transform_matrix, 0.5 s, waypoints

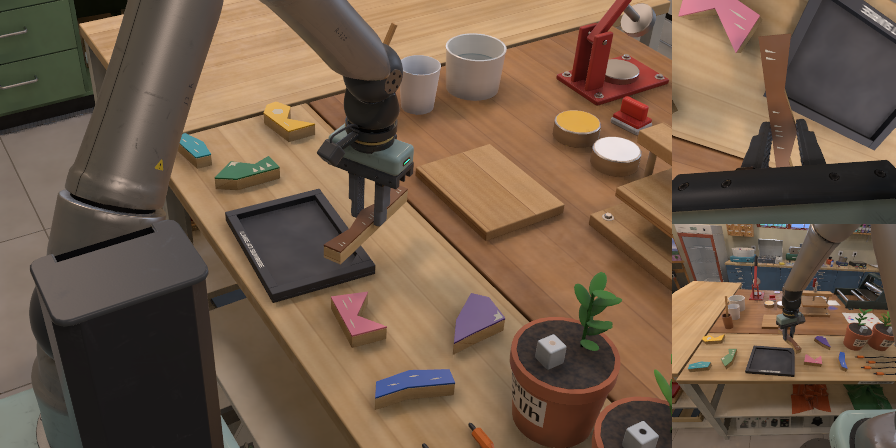R 242 -439 86, 0 0 -100, 89 46 0, 27. Base. Camera -683 117 889, 70 -38 -61, -48 -88 0
matrix: -0.464 0.886 0.001 0.242 0.886 0.464 0.000 -0.439 -0.001 0.001 -1.000 0.086; gripper: 0.027
base: 0.000 0.000 0.000

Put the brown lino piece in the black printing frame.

matrix: 0.393 0.919 0.004 0.274 0.919 -0.393 -0.001 -0.386 0.001 0.004 -1.000 0.086; gripper: 0.017
